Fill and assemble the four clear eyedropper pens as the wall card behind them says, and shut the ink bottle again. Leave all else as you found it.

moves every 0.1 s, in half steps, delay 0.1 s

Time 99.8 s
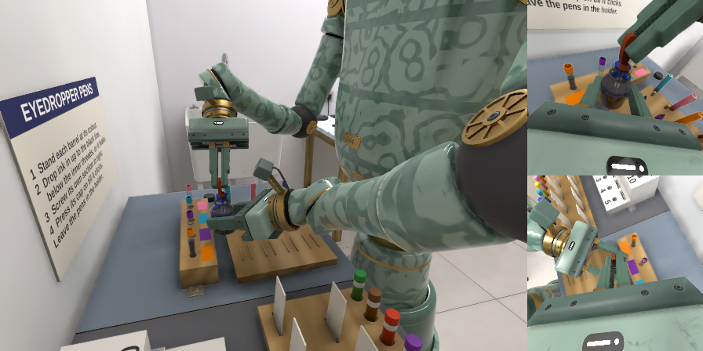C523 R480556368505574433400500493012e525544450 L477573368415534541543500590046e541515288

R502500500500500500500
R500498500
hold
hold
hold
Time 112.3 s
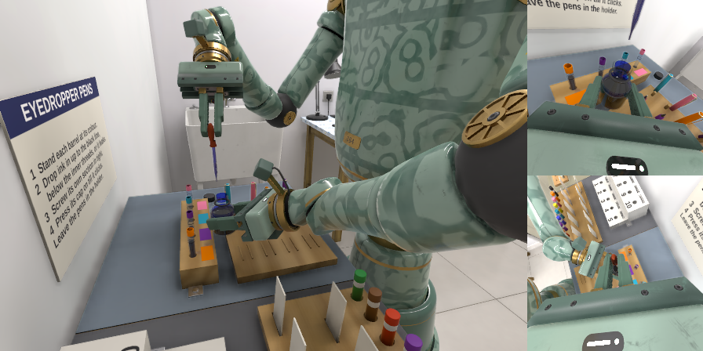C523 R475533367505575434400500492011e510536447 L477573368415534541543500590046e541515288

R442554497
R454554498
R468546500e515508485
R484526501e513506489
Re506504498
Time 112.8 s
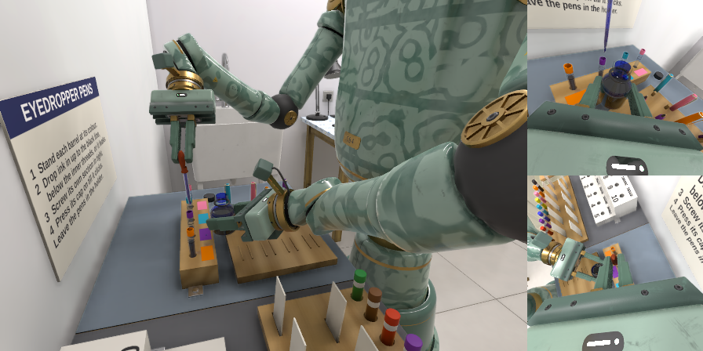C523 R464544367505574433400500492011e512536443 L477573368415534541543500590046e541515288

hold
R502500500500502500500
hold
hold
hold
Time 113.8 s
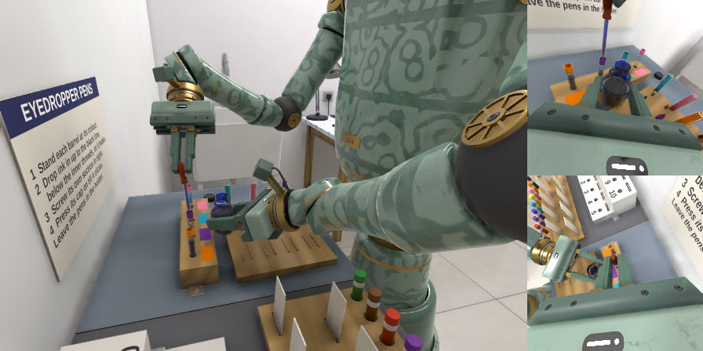C523 R464548367505574433400500493011e513538443 L477573368415534541543500590046e541515288

R502500500500500500497
R502500500500500500506
R500498500500500500506
R500498500500500500506
hold
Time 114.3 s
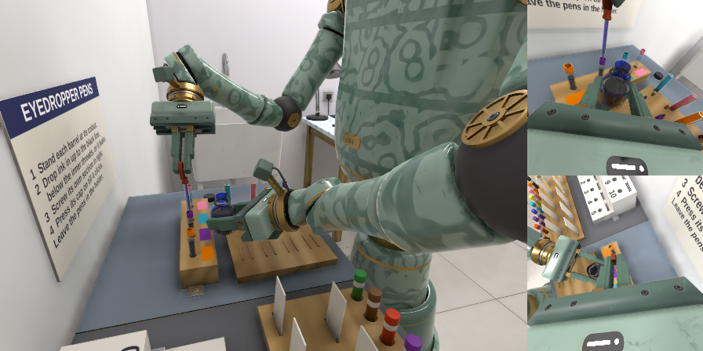C523 R464548366505574433400500493007e513538443 L477573368415534541543500590046e541515288

R502500500500500500506
hold
hold
R500496500
R502478500
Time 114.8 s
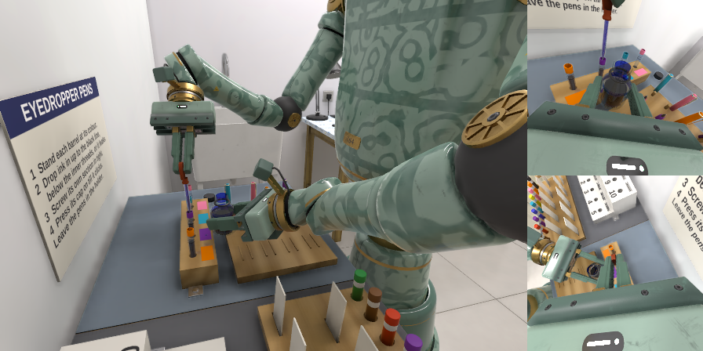C523 R464548366505574433400500493007e513538443 L477573368415534541543500590046e541515288

R508460502
R530448503
R552438503498498500500e495498512
R568434503e495498514
R570446503500498500500e495498518
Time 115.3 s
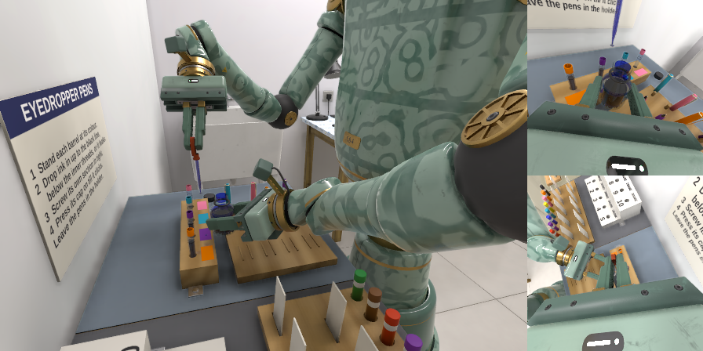C523 R474534367504574433400500493007e511537446 L477573368415534541544500590046e541515288

R546504502e522514509
R520564501e552532501
R506592500e566536497
R502592500e560530497
R502578502e548520498
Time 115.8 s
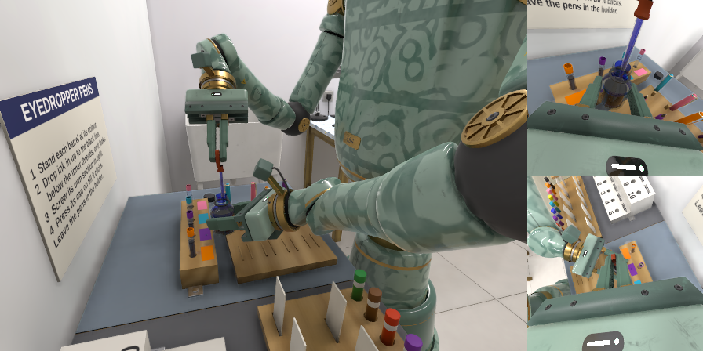C523 R480548367506574433400500492007e523543447 L477573368415534541544500590046e541515288

R500558502e534514500
R500532500
hold
hold
hold
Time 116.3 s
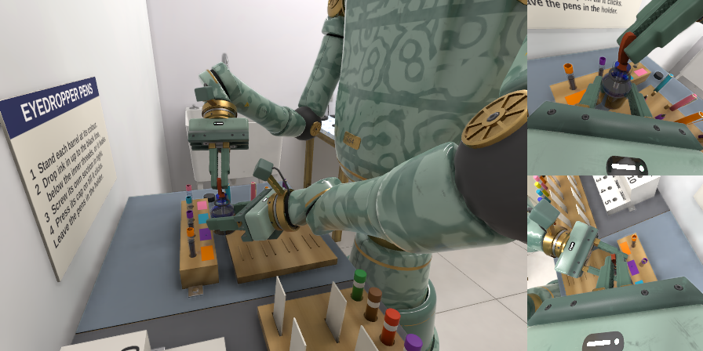C523 R480556367505574433400500492007e527545447 L477573368415534541543500590046e541515288

R502498502500500500510
R500498502500500500504
R500500500
hold
hold
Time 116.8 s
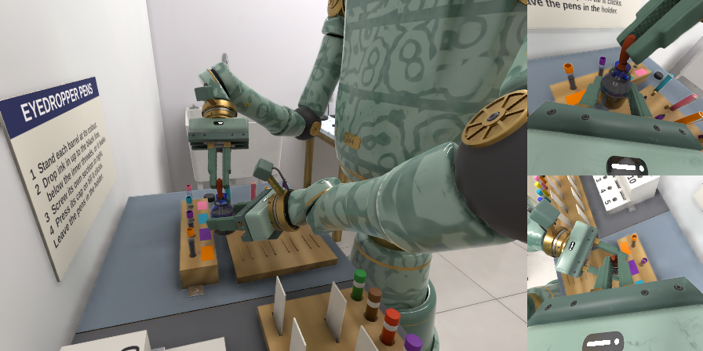C523 R480556368505574433400500492011e527545447 L477573368415534541543500590046e541515288

hold
hold
hold
R502494500
R502486500
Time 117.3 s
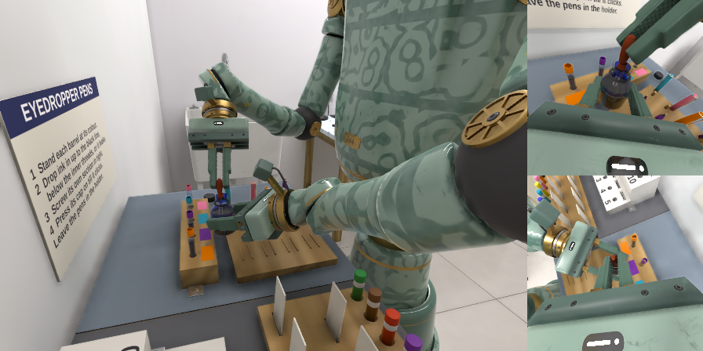C523 R480556367505574433400500492011e527545447 L477573368415534541543500590046e541515288

R500468500
R500452500
R500432500e464484498
R500416500e452476496
R496412504e442468501
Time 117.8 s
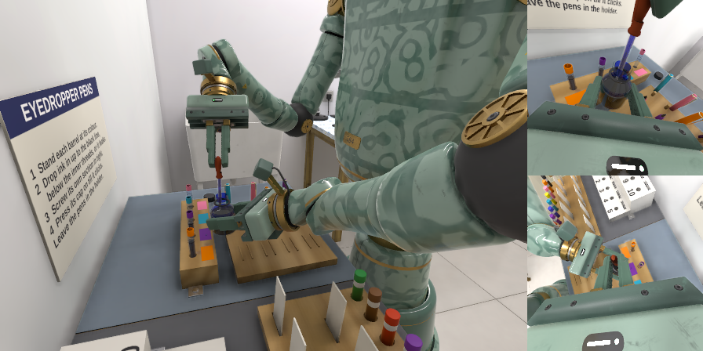C523 R480541368505574433400500493011e519541447 L477573368415534541543500590046e541515288

R490424510e440466507
R467472524e465480514
R442522539e493496518
R432546547e503504516
R436550545e503504514
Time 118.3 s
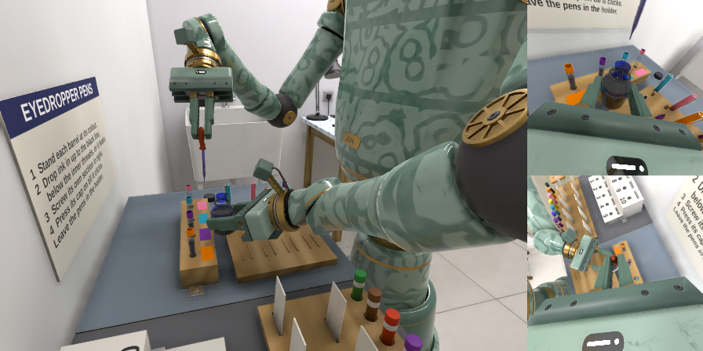C523 R468537375505574433400500492011e511537450 L477573368415534541544500590046e541515288

R450546536e504504508
R465538526e506504504
R481522515
hold
hold
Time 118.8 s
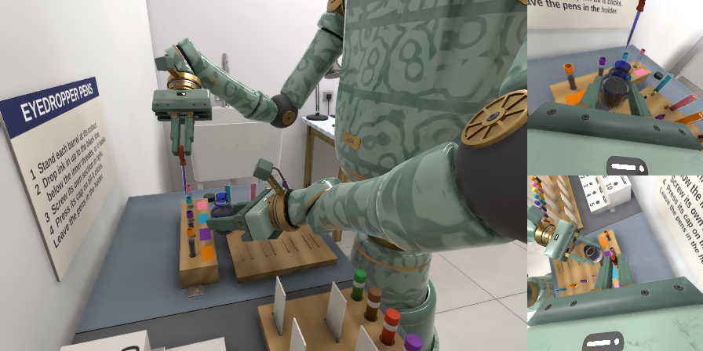C523 R460545381505574433400500492011e512537452 L477573368415534541543500590046e541515288

hold
hold
R506500500
R508502498
R506510500
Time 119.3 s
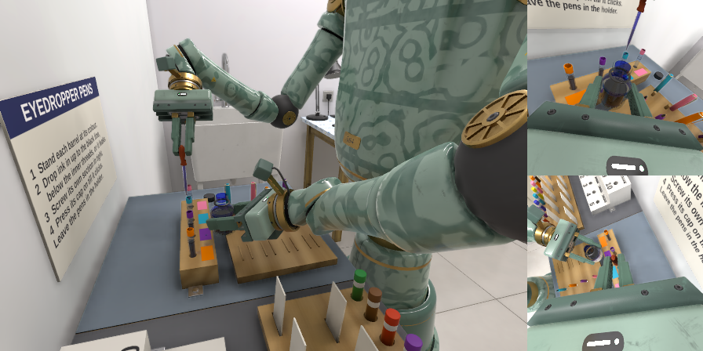C523 R461545381505574433400500492011e512538452 L477573368415534541543500590046e541515288

R504516500
R502512500
hold
hold
hold
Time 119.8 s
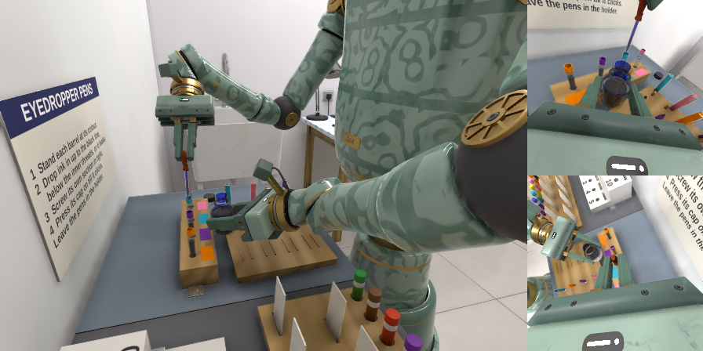C523 R461547381505574433400500492011e514539452 L477573368415534541543500590046e541515288

R500498500500500500497
hold
hold
hold
hold
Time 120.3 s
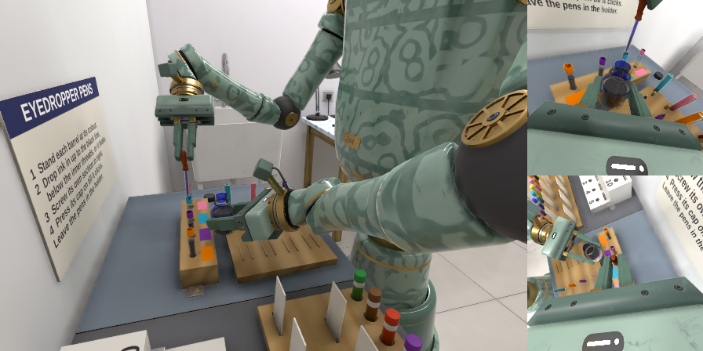C523 R461547381505574433400500492008e514539452 L477573368415534541543500590046e541515288

R502500500500500500497
hold
hold
hold
hold
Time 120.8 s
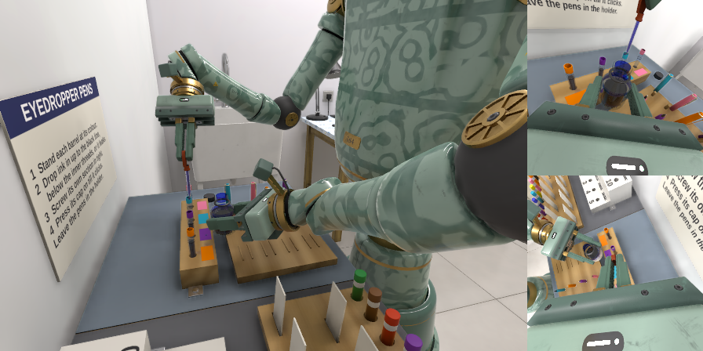C523 R461547381505574433400500492006e514539452 L477573368415534541543500590046e541515288

R500490500
R502472500
R514458491
R533456478e494496494
R550452464e497498486
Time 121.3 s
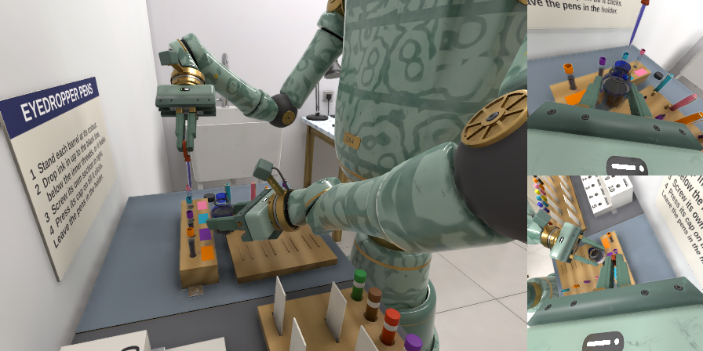C523 R465540379505574433400500492006e511537452 L477573368415534541543500590046e541515288

R560448457e495496484
R560458457
R556478461
R544512470
R521552485e549528486
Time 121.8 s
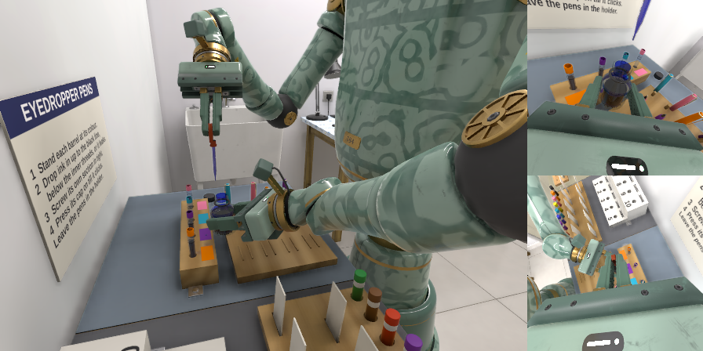C523 R479533368505574433400500493006e513538448 L477573368415534541543500590046e541515288

R504578496e561532491
R500586502e558528497
R502578502e550522498
R502562502
R500540502
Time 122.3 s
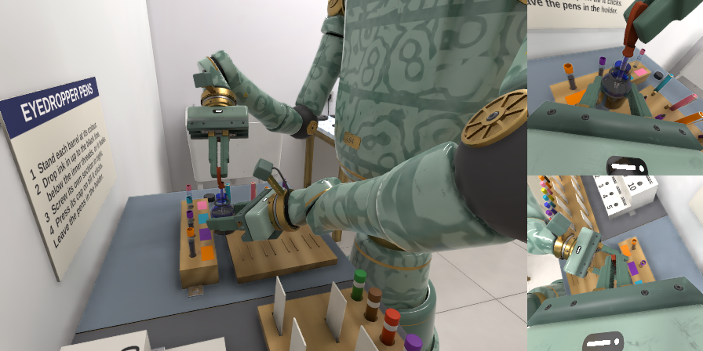C523 R480554368505574433400500492006e527545446 L477573368415534541543500590046e541515288

R500516502
hold
R500500500
hold
hold
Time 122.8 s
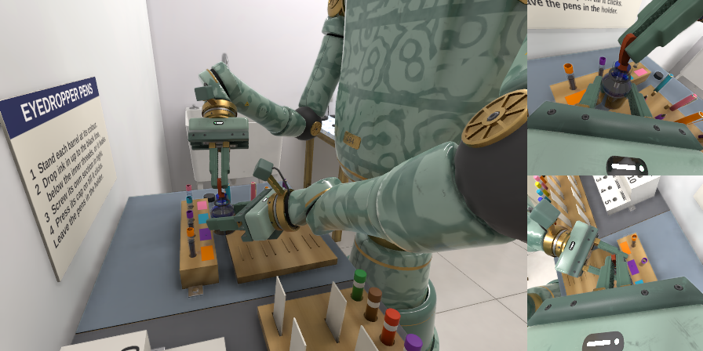C523 R480556368505574433400500492006e528545447 L477573368415534541543500590046e541515288

R502498500500502500505
hold
R502498500500500500500
hold
R500500500
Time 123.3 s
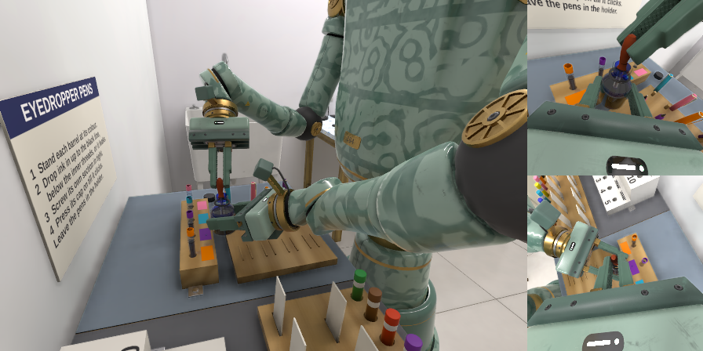C523 R480556368505574433400500493012e528545447 L477573368415534541544500590046e541515288

hold
hold
R500494500
R500486500
R500470500
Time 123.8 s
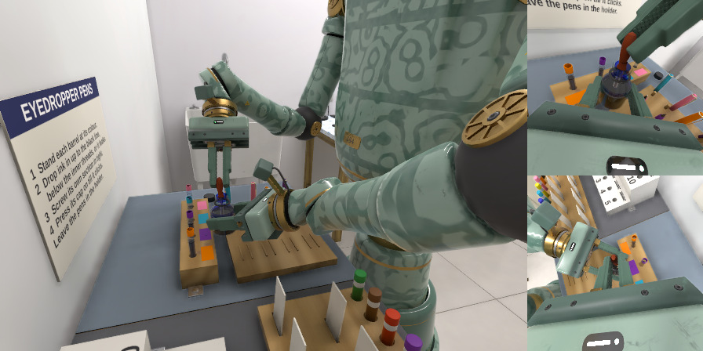C523 R480555368505574433400500493012e527545447 L477573368415534541543500590046e541515288

R500454500
R500436500e466486496
R500422502e454478496
R498416502e444472499
R492426506e444468505
